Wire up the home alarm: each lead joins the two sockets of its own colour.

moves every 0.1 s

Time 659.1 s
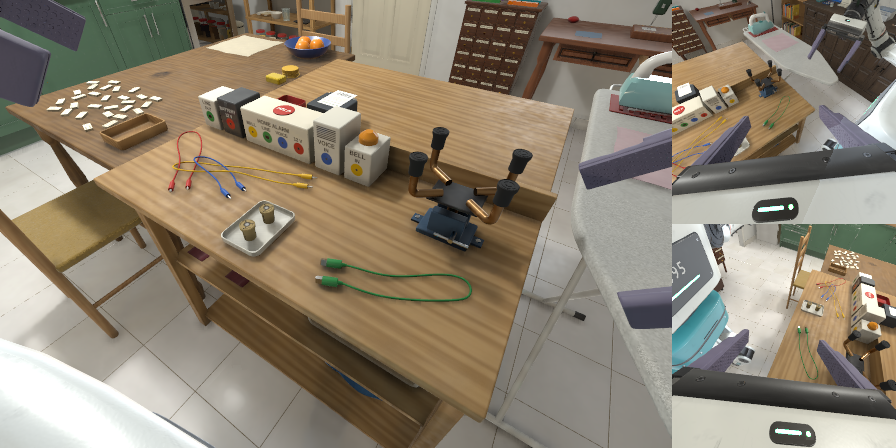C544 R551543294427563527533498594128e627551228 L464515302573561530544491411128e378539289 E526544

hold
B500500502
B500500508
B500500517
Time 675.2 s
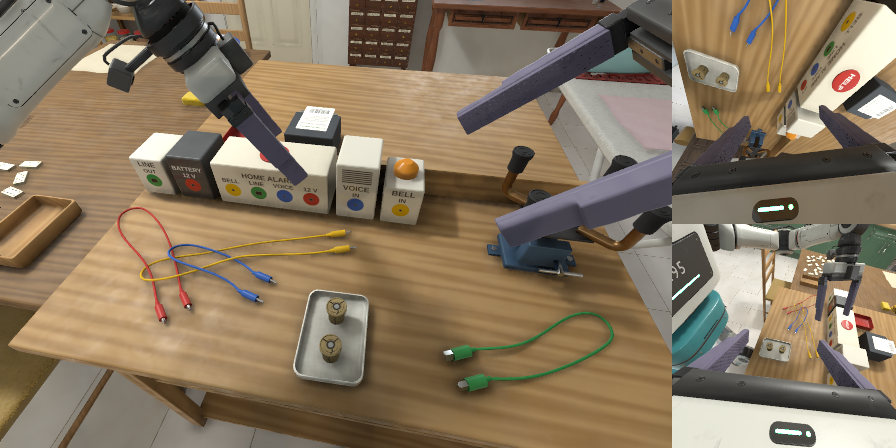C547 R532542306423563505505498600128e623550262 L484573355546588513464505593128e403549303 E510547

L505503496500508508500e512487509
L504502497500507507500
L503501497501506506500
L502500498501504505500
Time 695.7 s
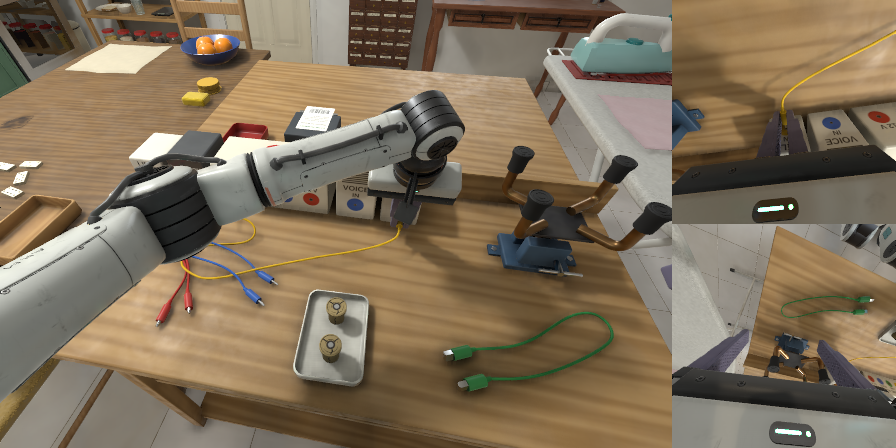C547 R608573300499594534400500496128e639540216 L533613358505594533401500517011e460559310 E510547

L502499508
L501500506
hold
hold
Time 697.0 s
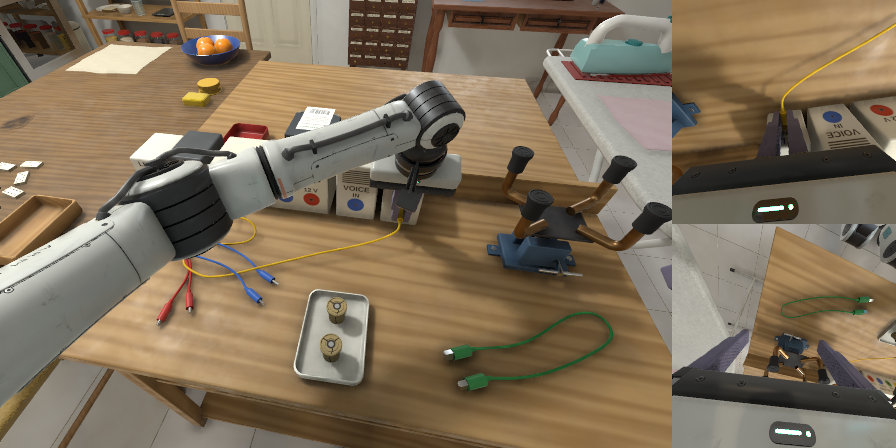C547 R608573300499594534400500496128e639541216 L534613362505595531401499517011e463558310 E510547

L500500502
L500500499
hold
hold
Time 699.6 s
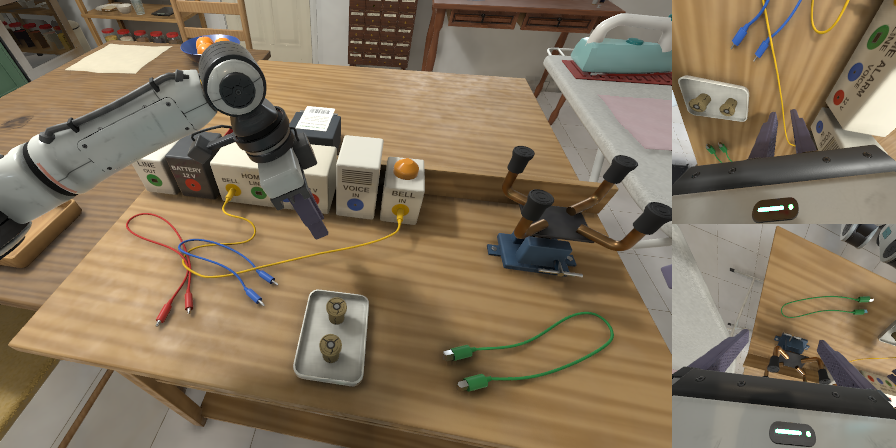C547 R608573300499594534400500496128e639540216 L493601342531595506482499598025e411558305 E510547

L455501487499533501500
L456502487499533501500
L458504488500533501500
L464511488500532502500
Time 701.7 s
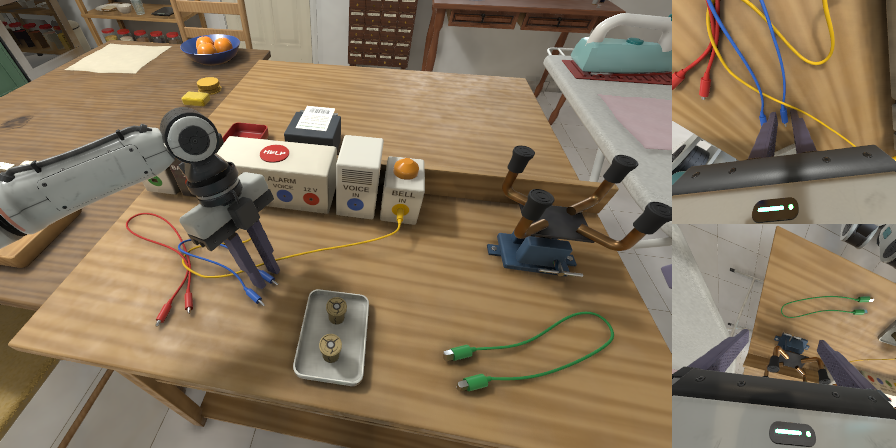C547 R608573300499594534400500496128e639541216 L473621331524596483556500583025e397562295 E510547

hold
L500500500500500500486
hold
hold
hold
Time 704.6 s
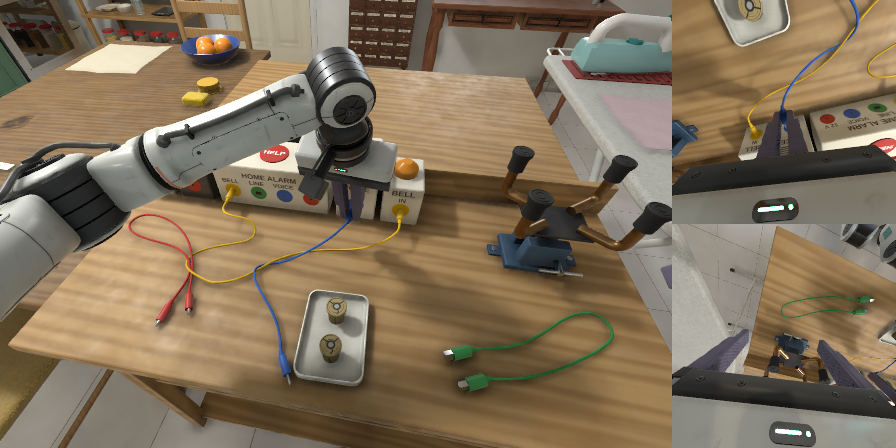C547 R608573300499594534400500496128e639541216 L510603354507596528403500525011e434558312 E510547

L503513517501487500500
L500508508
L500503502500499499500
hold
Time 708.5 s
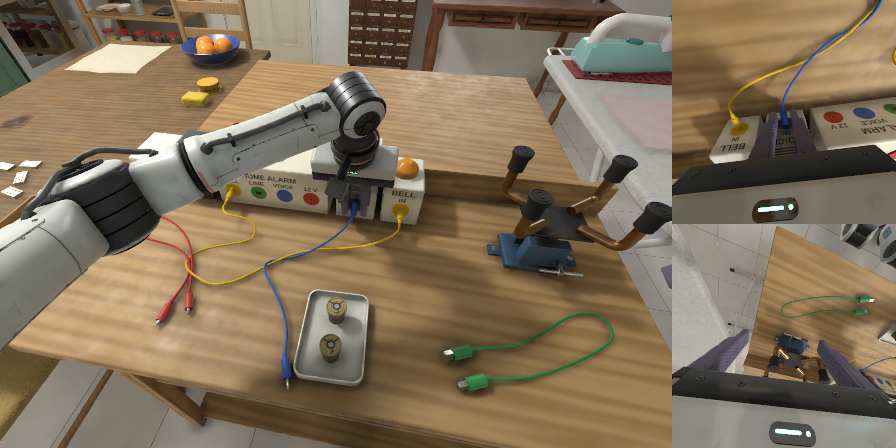C547 R608573300499594534400500496128e639541216 L512613365505596529401500517025e442559312 E510547

L499492496
L499484492500503500500
L499478488500513500500
L498477484500523500500
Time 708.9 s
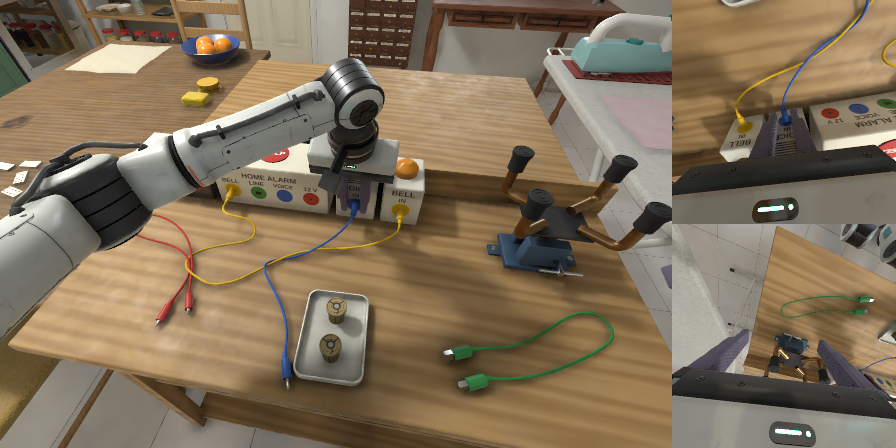C547 R608573300499594534400500496128e639541216 L511607362508595529403500525025e439558312 E510547

L495482482499528500500
L493490481499531500500
L491495481500532500500
L489497480500531500500e473498495
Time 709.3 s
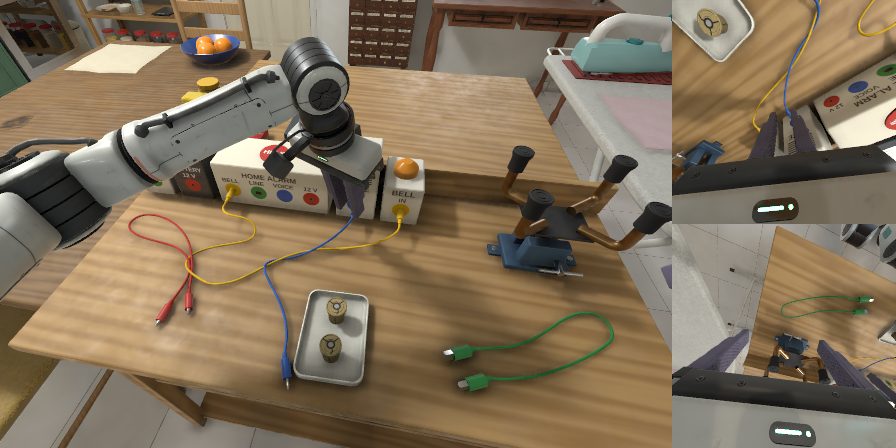C547 R608573300499594534400500496128e639540216 L509602355518596523421500561025e428557311 E510547

Re500501500 L487499479500531501500
L487500478500532501500
L486500478499532500500
L485500478499532500500
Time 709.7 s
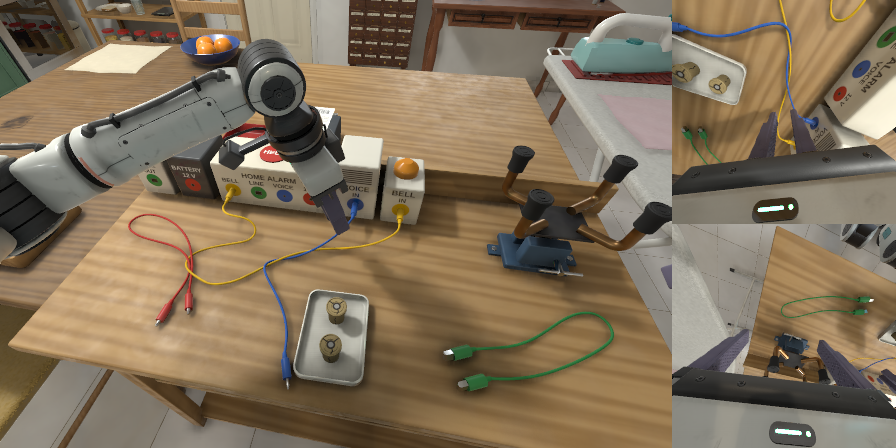C547 R608573300499594534400500496128e639541216 L503601344527596511463500593025e418556308 E510547

L485500478499532500500
L485500478500531500497
L485500478500531500500
L484501478500532501500
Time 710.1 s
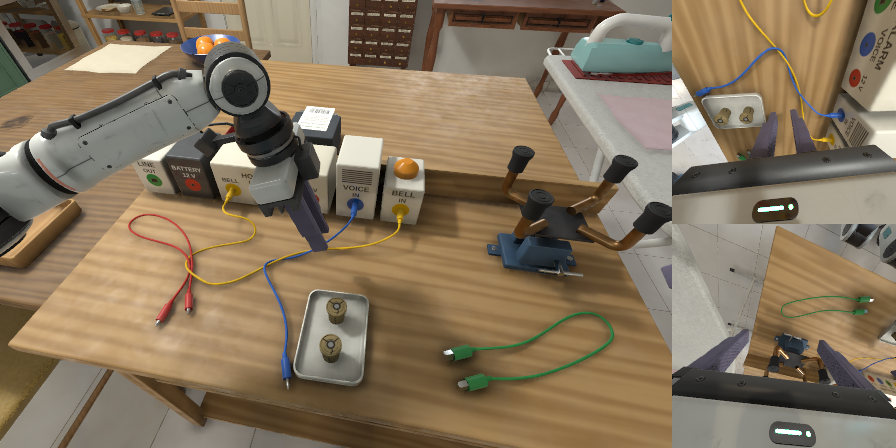C547 R608573300499594534400500496128e639541216 L496601334530595497510500599023e411557305 E510547

L484501478500532501500
L484500478500532500500
L484501478499532500500
L484503479499532501500e495498498
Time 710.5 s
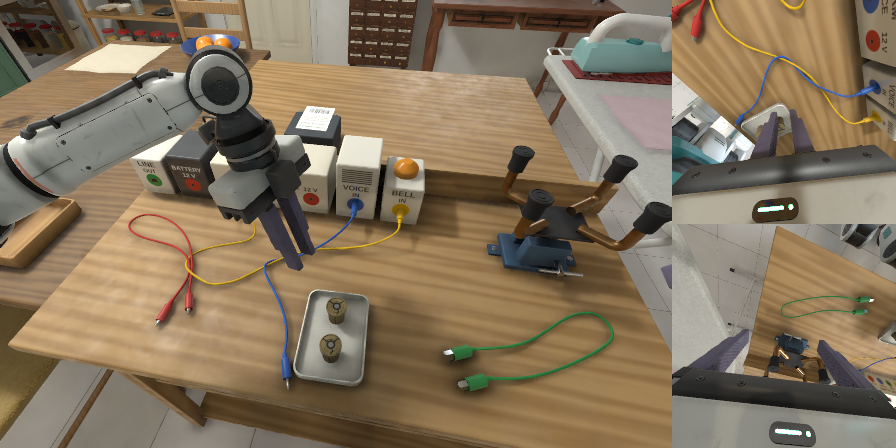C547 R608573300499594534400500496128e639541216 L489601325525596484556500583022e407557303 E510547

L485505479500531501500e497497499
L486507480500531500500
L488512482500531500500
L491517485500529500500
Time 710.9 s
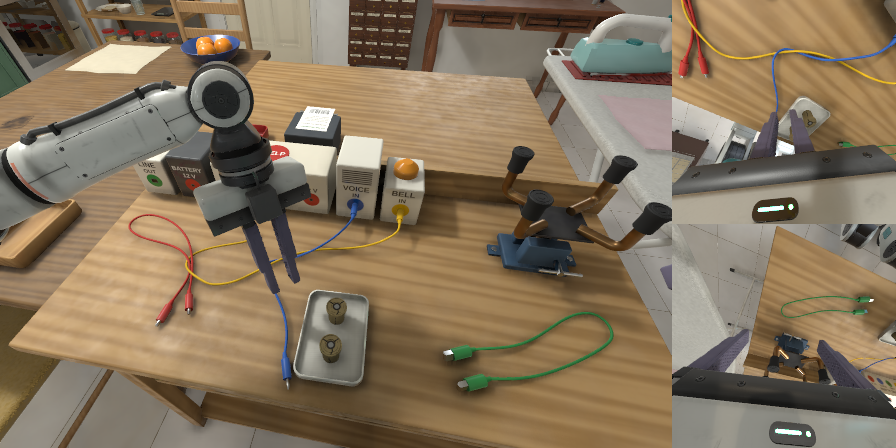C547 R608573300499594534400500496128e639541216 L483605316514596475588500548022e407557303 E510547

L496517489500522500500
L499514493500514500500
L500508497500507500500
hold
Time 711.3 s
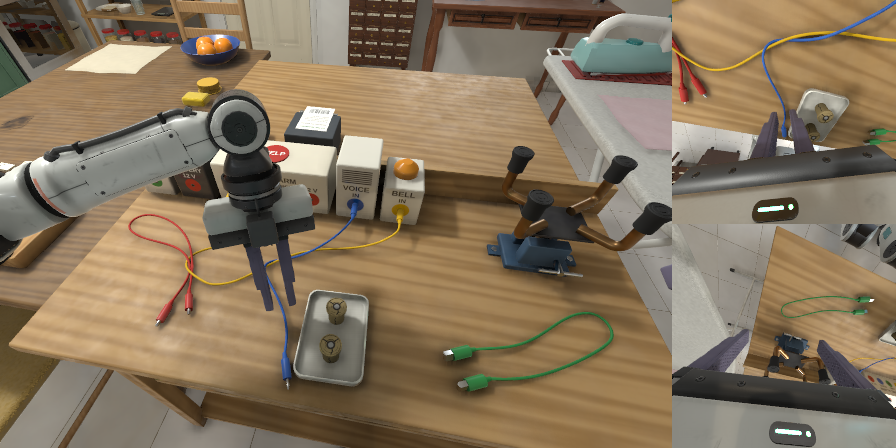C547 R608573300499594534400500496128e639541216 L482611313508596472596500526022e408560303 E510547

hold
L500507500500499500500
L500514499500498500497
L500520497500497500500
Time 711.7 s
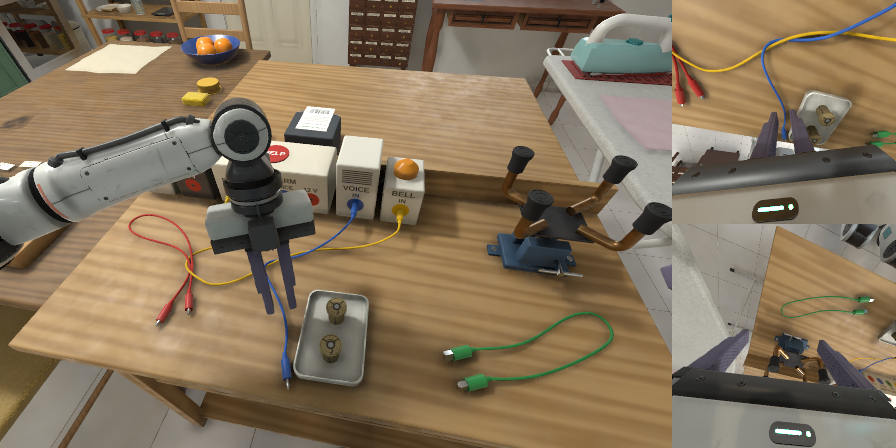C547 R608573300499594534400500496128e639541216 L482613312508596472596500526022e408561302 E510547

L500523495
L500519495500499500500
L501512497
hold
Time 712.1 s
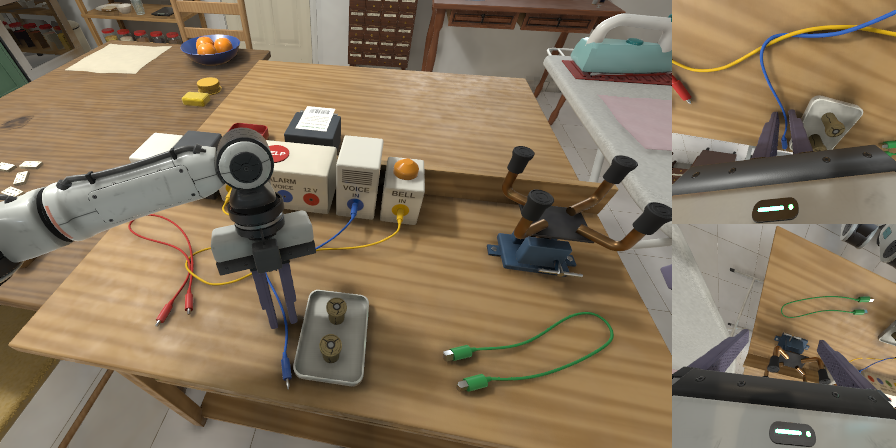C547 R608573300499594534400500496128e639541216 L482622311509596472596500529019e407565300 E510547

hold
L501502500500500500481
hold
hold
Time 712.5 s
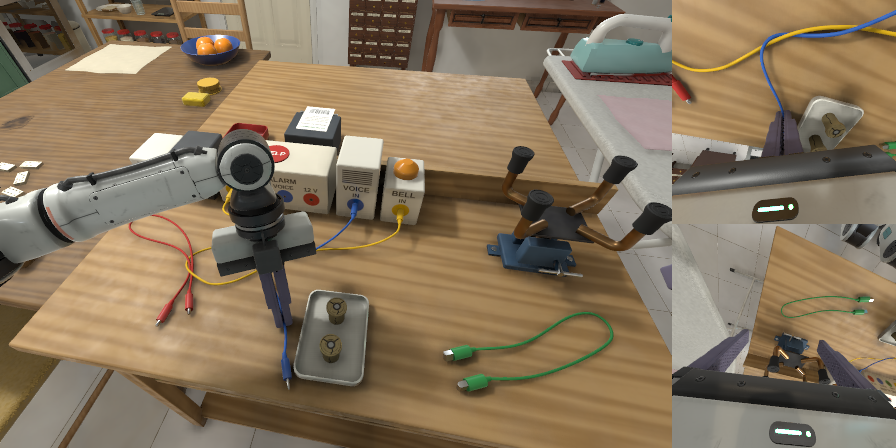C547 R608573300499594534400500496128e639541216 L482622311508596472596500529003e407565301 E510547

hold
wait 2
L496499502
L490497504
L482496507
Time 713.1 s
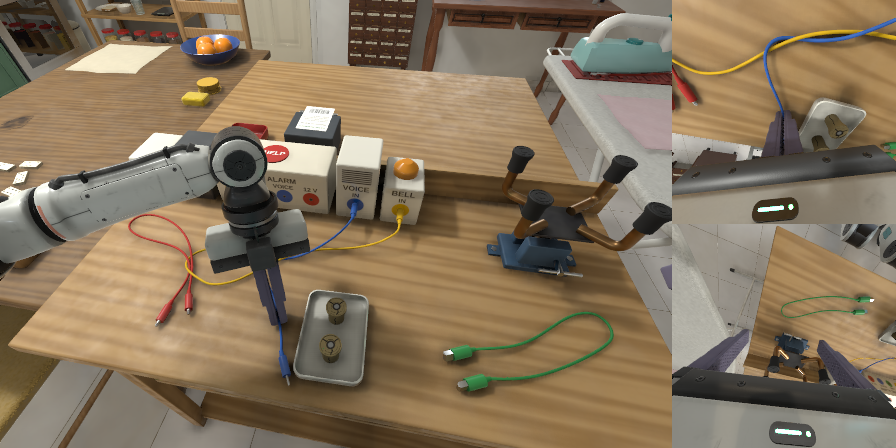C547 R608573300499594534400500496128e639541216 L479621312509596472596500529003e405564300 E510547

L477496509
L475498510
L476501509
L481503508
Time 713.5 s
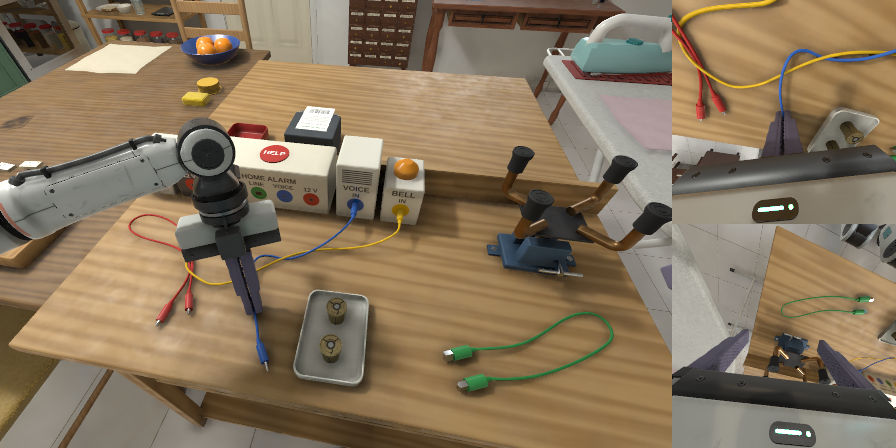C547 R608573300499594534400500496128e639541216 L468621316509596472596500529003e399562296 E510547

L486503506500500501524
L493502503
hold
hold
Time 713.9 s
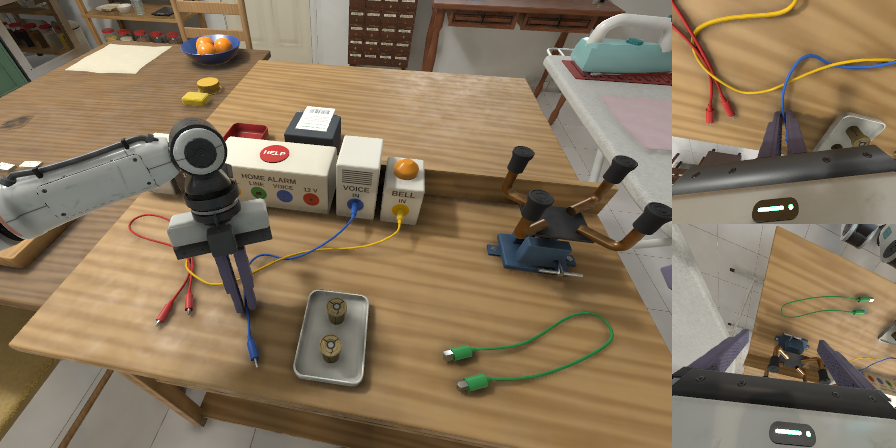C547 R608573300499594534400500496128e639541216 L466621317508596472596500529020e397561295 E510547

hold
L500500500
hold
hold
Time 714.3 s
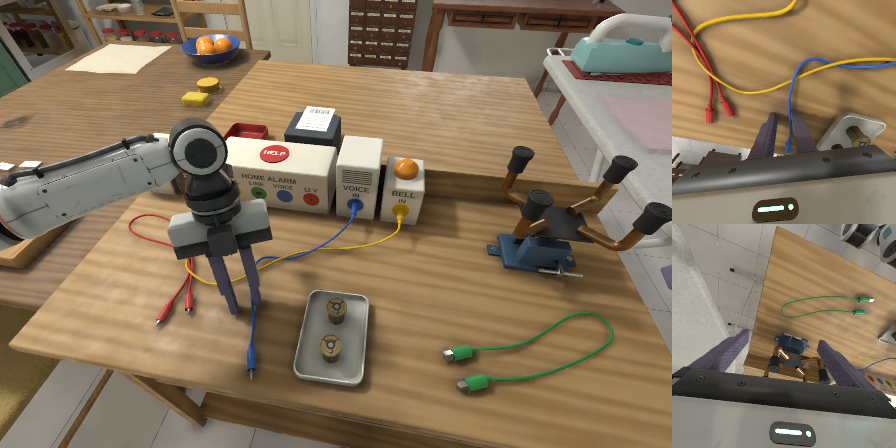C547 R608573300499594534400500496128e639541216 L466621317508596472596500529027e397561295 E510547

L500494498
L501488495
L504483485500502500500
L508481474500504500500e496493500
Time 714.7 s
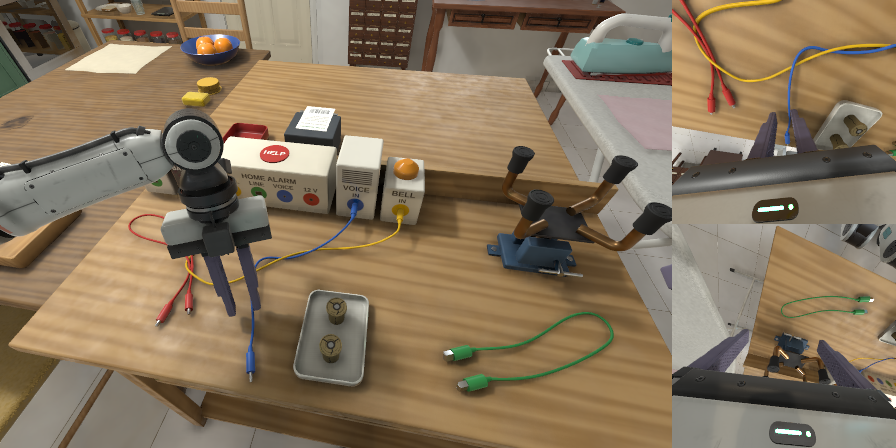C547 R608573300499594534400500496128e639541216 L467617314508596472596500528027e397560295 E510547

L510484467500506500500e498494501
L510489465500506500500
L508493472499505500500
L505496483
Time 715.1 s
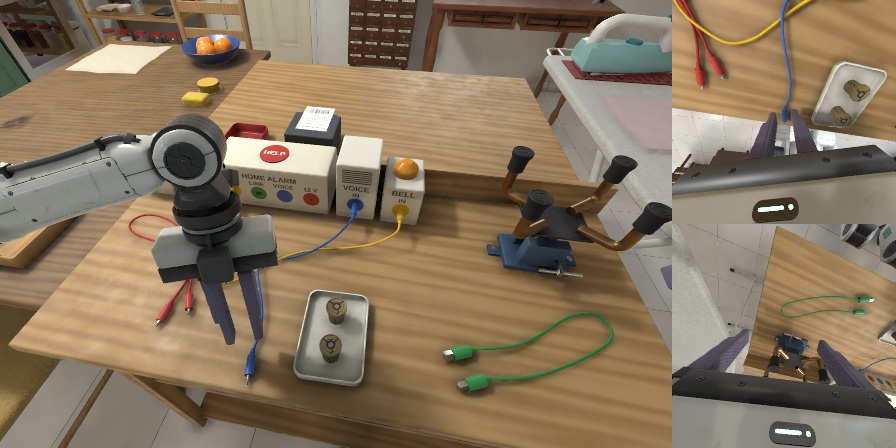C547 R608573300499594534400500496128e639541216 L471611299505596472598500519027e396559296 E510547

L503498492499501500500
hold
hold
hold
L500502499500502499500
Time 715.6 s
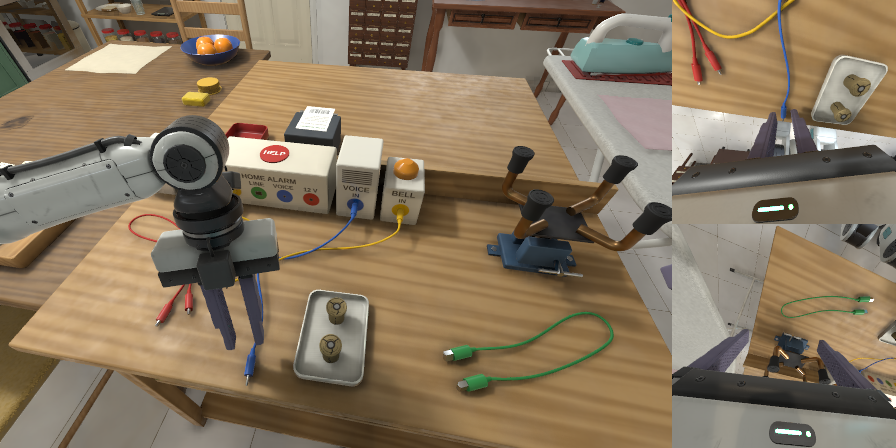C547 R608573300499594534400500496128e639541216 L471611298505596471598500519027e397559296 E510547

L500504497500505499500
L500508495500509500500
L501511493500511501497
L501515492500510500500
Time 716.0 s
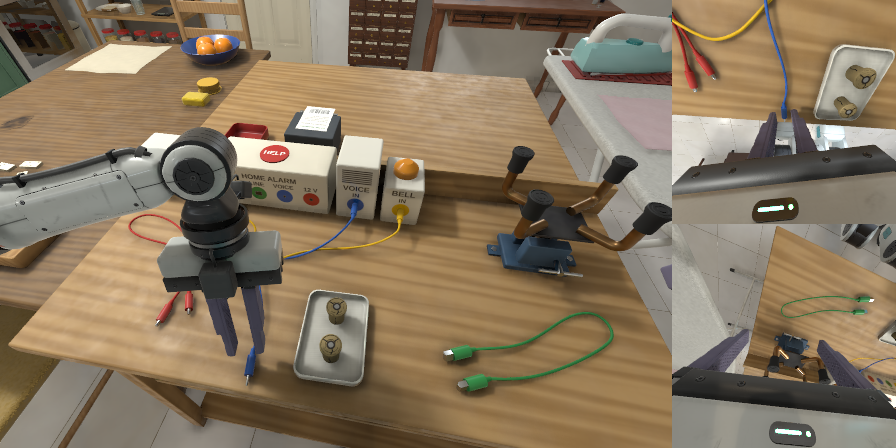C547 R608573300499594534400500496128e639541216 L472614296502596471600500507027e398561296 E510547

L501518492500508500500
L500516494500505500500
L500512496
hold
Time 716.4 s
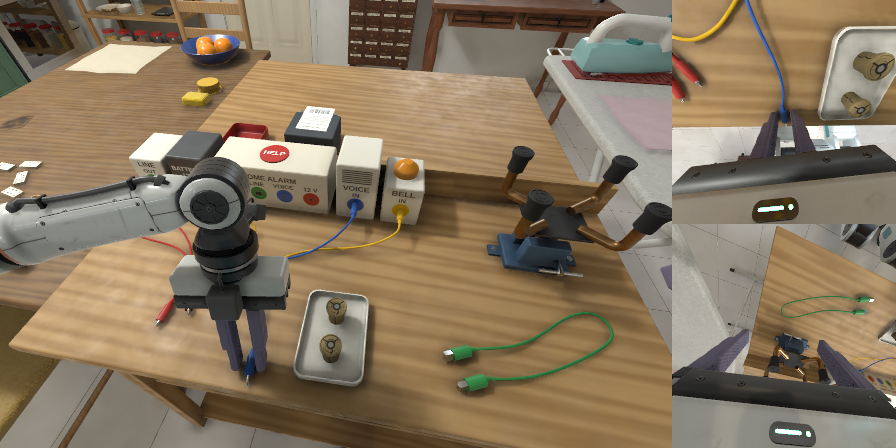C547 R608573300499594534400500496128e639541216 L472621293499596470600500499024e399564296 E510547

hold
L500500500500500500487
hold
L500501500
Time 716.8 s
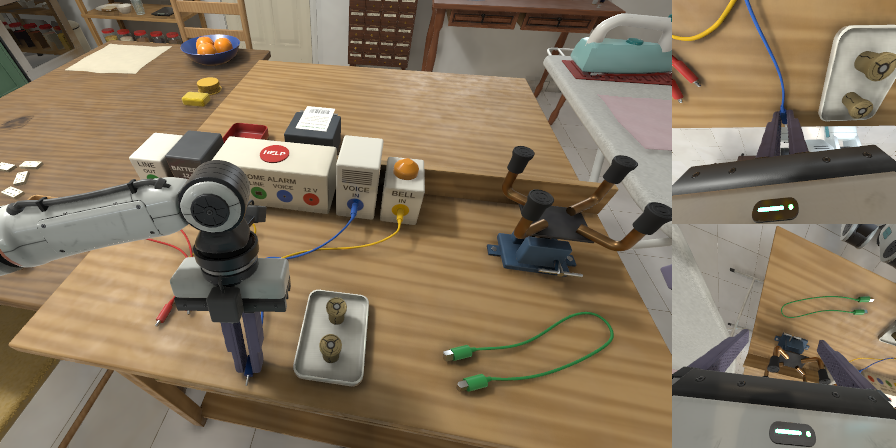C547 R608573300499594534400500496128e639541216 L472621293500596470600500499012e399564296 E510547

L500503500
L500506500
hold
hold
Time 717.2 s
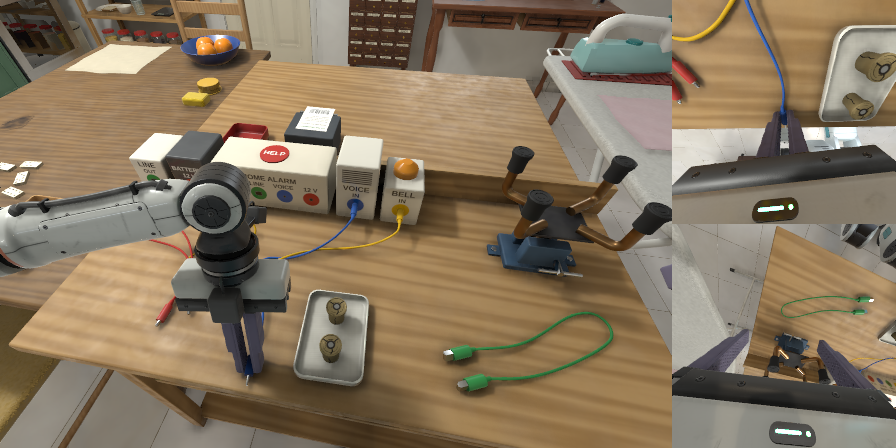C547 R608573300499594534400500496128e639541216 L472622293500596470600500499012e399564296 E510547

L500496500500498500494
L500487500500494500494
L501478500501484500494
L502474501500475500500
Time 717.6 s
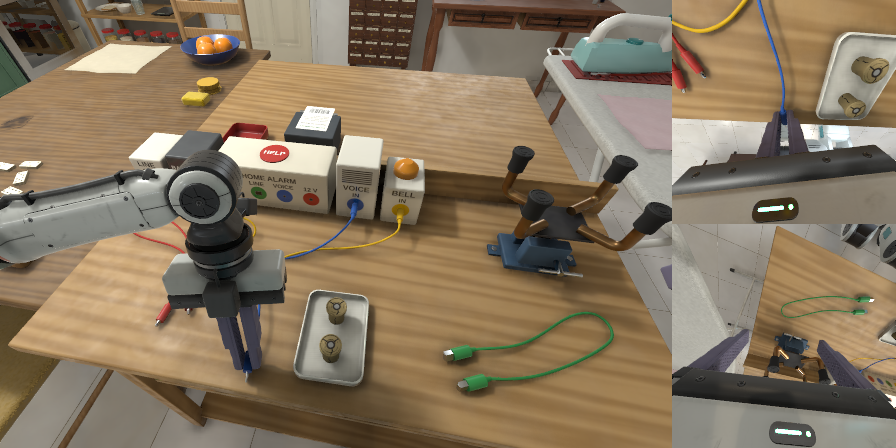C547 R608573300499594534400500496128e639541216 L472616293503596471599500511012e397562295 E510547

L502477506499471500500
L503483512500469500500
L503488518500469500500
L503492522500469500500
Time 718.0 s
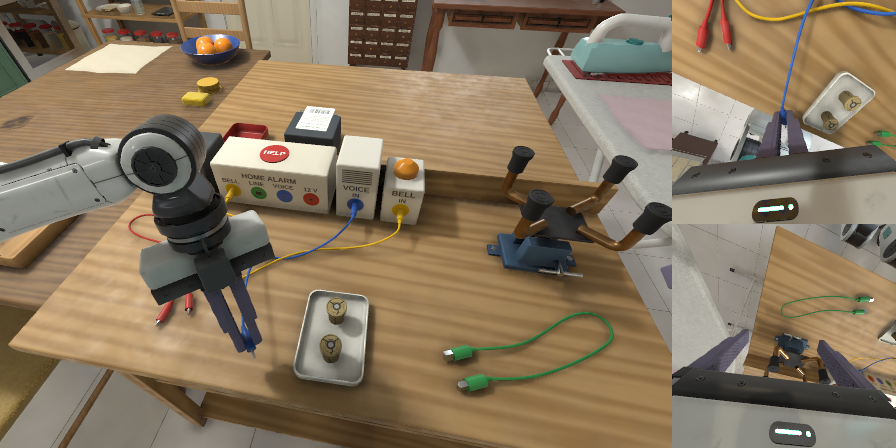C547 R608573300499594534400500496128e639541216 L473608298516596476584500554011e392558292 E510547

L502495525500469500500
L502497527500468500500e492493495
L502498528500468500500
L502498530501469500500
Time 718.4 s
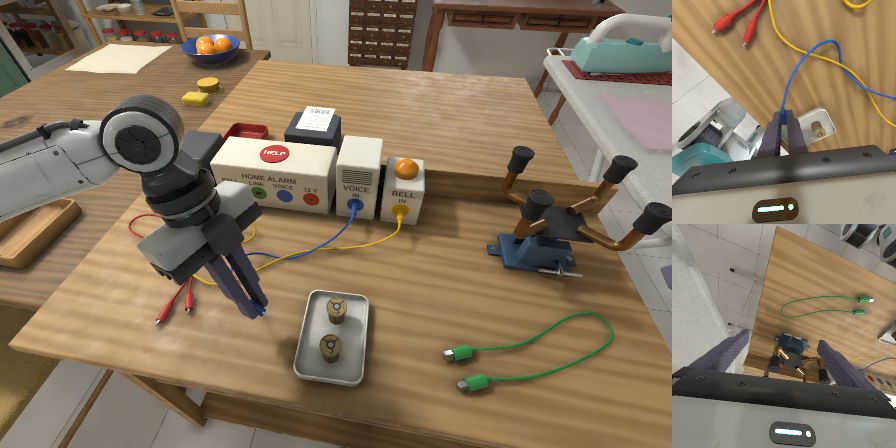C547 R608573300499594534400500496128e639541216 L474607310525596485549501587011e389556290 E510547

L501499530501469500500
L501499530500469500500
L501499530500469499500
L500500530501469500500
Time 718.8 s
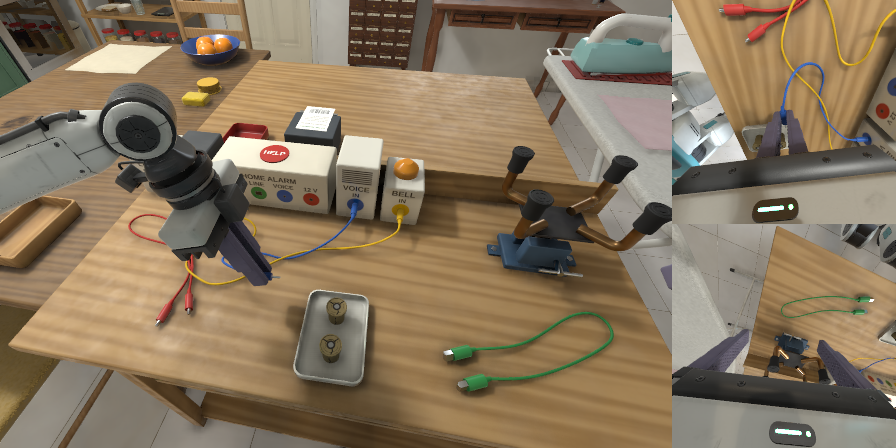C547 R608573300499594534400500496128e639541216 L474606323529596498504500600011e389556290 E510547

L500500530501468500500
L500499530500468500500
L499499530500469500500
L499499530500469500500
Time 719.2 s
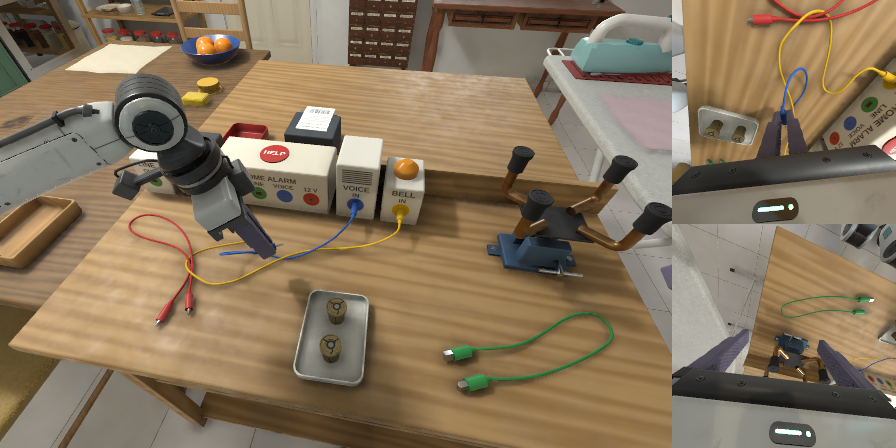C547 R608573300499594534400500496128e639541216 L474606335527596511463500593011e392557292 E510547

L499500529500468500500
L499501530501468500500
L499503530501469500500e516500512
L499506530500469500500
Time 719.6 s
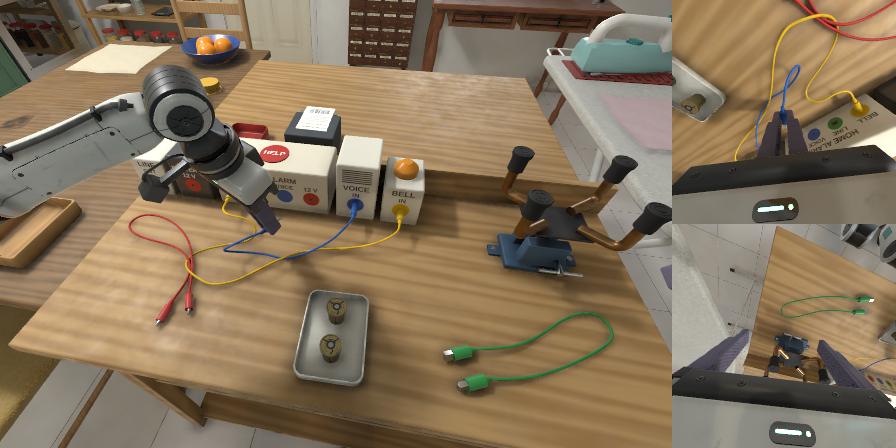C547 R608573300499594534400500496128e639541216 L474607349518596523420500560011e398558297 E510547

L500510530500469500500
L501513528501471500500
L501513521501478500500
L501511514501486500500
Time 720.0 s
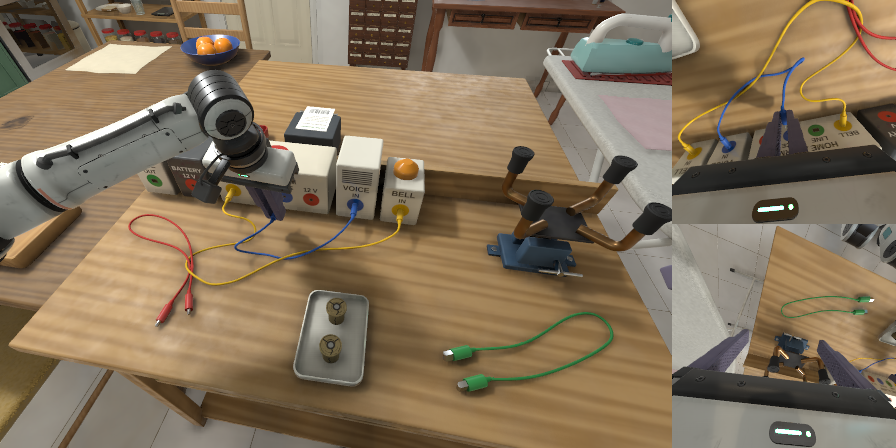C547 R608573300499594534400500496128e639541216 L474612361507596528403500523011e407560302 E510547

L500507507
L500502502500498500500
hold
hold
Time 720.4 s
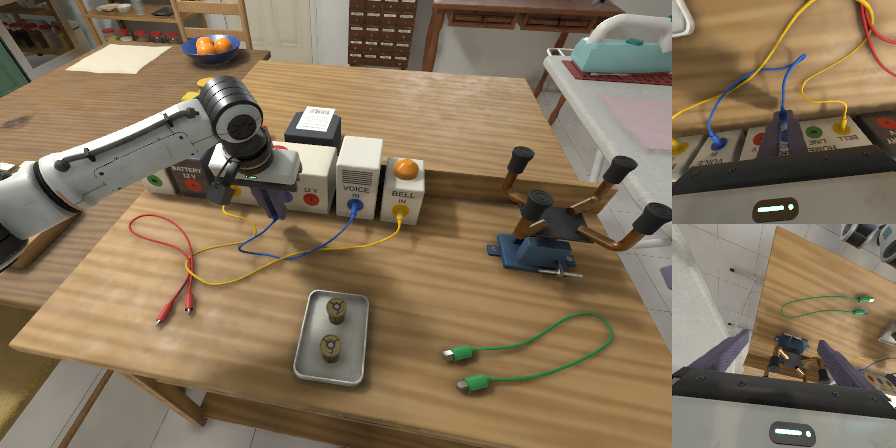C547 R608573300499594534400500496128e639541216 L474613363505596529401500517011e409561303 E510547

L501500506
L502500511
L503499513
L503499513
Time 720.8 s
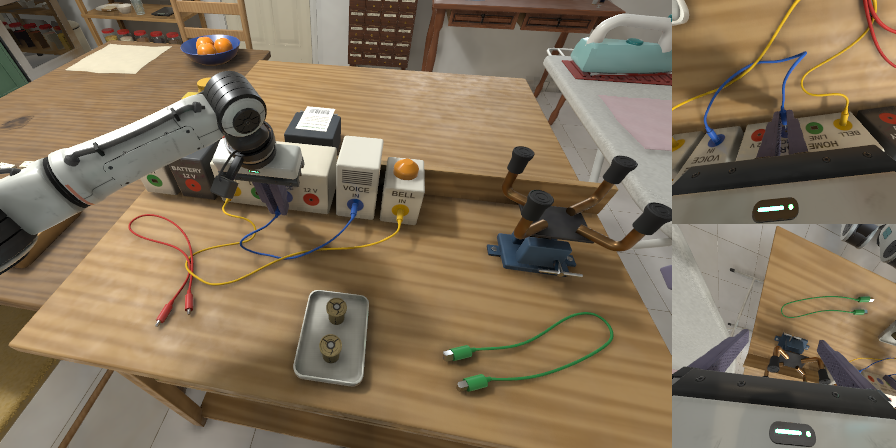C547 R608573300499594534400500496128e639541216 L475613367505596529401500517011e411561304 E510547

L502500511
L501500508
L501500506
hold
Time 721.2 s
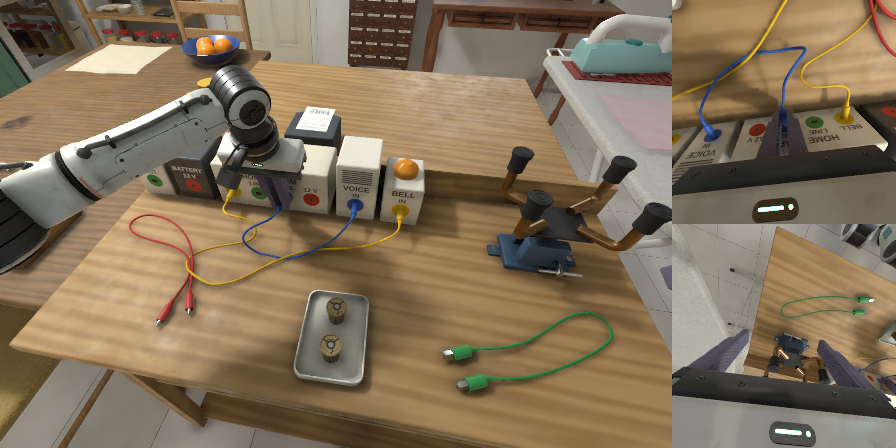C547 R608573300499594534400500496128e639541216 L475613370505596528401500517011e414560305 E510547

hold
L501500507
L502500511
L502500512
